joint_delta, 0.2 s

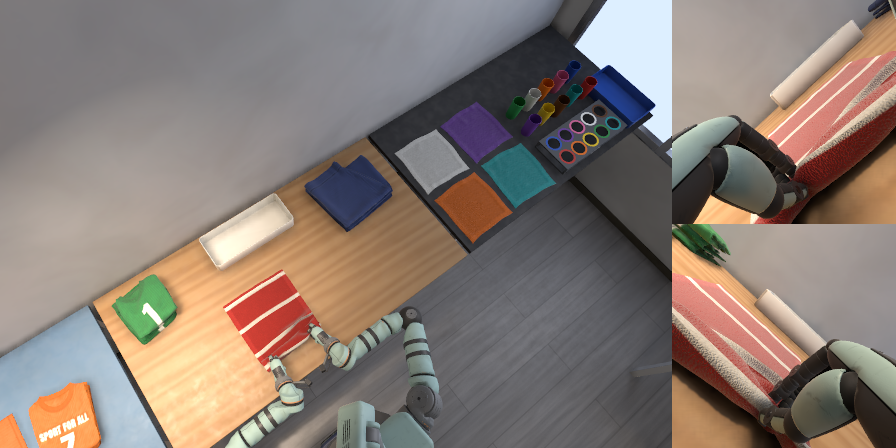R joints 84 57 -63 128 50 -104 123, 592 -90 807, 41 10 -90, 91 -2 41, 4, tips 14 28 104, 17 44 106, 3 44 104. L joints 87 56 -66 128 50 -101 123, 588 75 810, 42 -12 -90, -91 3 -42, 2, tips 14 -29 104, 17 -45 106, 4 -43 105. Torso joints 80. Base. Camera 329 121 2662, 28 -28 -92, -62 -79 5

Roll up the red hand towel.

R507504510513547480505496t501523491i499484492m500494497 L506506509513539489503498t501480492i499517493m500507496
